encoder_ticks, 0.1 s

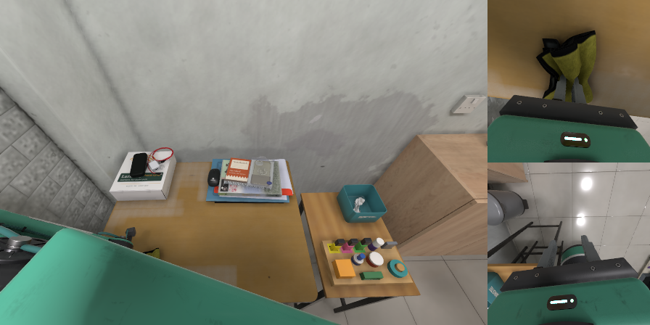R joints 1 93 -40 88 96 -51 57, 375 -695 118, 1 1 -100, -89 -46 -1, 50. L joints 30 83 -102 129 24 -49 93, 181 394 19, 0 2 -100, 31 -95 -2, 11. Torso joints 729. Base. Head 17 49. Camera 125 21 777, 63 20 -75, 29 -96 0
2062,3103,1594,3048,3137,1467,2700,50,2393,2988,885,3516,2321,1487,3108,11,729,0,0,2048,2243,2602

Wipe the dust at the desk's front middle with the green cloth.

2063,3104,1594,3049,3138,1465,2700,50,2395,2883,905,3526,2313,1389,3165,6,728,0,0,2048,2242,2602
